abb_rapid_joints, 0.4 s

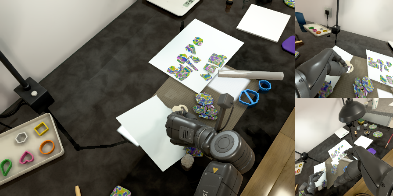R joints 78 43 -56 124 -123 81 -60, 481 -57 314, 16 76 -63, 88 -40 -25, 96, tips 15 -12 123, 21 106 124, 4 106 125, -13 107 122, -28 104 102. L joints 38 47 -55 113 1 -74 133, 545 226 68, 60 -38 -71, -53 -85 0, 0, tips 15 -39 125, 17 -53 126, 6 -44 70, -10 -41 63, -21 -39 57. Torso joints 262. Camera 253 416 713, 51 -17 -85, -43 -90 -8
T_ROB_R: MoveAbsJ [77.5,42.8,-55.6,124.1,-122.8,80.6,-59.8], vmax, fine, tool0;
T_ROB_R: g_MoveTo 96.0;
T_ROB_R: Set_thumb [14.9,-12.0,123.1];
T_ROB_R: Set_index [21.1,105.6,124.2];
T_ROB_R: Set_middle [3.9,106.3,125.3];
T_ROB_R: Set_ring [-12.5,106.7,121.6];
T_ROB_R: Set_little [-28.2,104.3,102.2];
T_ROB_L: MoveAbsJ [37.6,46.9,-55.1,113.2,1.0,-74.0,133.3], vmax, fine, tool0;
T_ROB_L: g_MoveTo 0.0;
T_ROB_L: Set_thumb [15.1,-39.2,125.2];
T_ROB_L: Set_index [16.6,-53.4,126.0];
T_ROB_L: Set_middle [6.2,-43.7,70.4];
T_ROB_L: Set_ring [-9.6,-40.9,62.9];
T_ROB_L: Set_little [-20.9,-39.4,56.9];
Set_torso [261.8];

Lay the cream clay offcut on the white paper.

T_ROB_R: MoveAbsJ [77.4,42.8,-55.6,124.1,-122.9,80.5,-59.8], vmax, fine, tool0;
T_ROB_L: MoveAbsJ [34.9,50.7,-53.4,106.4,0.2,-66.1,136.3], vmax, fine, tool0;
T_ROB_L: Set_thumb [15.1,-43.9,123.4];
T_ROB_L: Set_index [17.5,-47.3,124.0];
T_ROB_L: Set_middle [6.2,-43.7,70.3];
T_ROB_L: Set_ring [-9.7,-41.1,62.8];
T_ROB_L: Set_little [-20.6,-39.4,56.7];
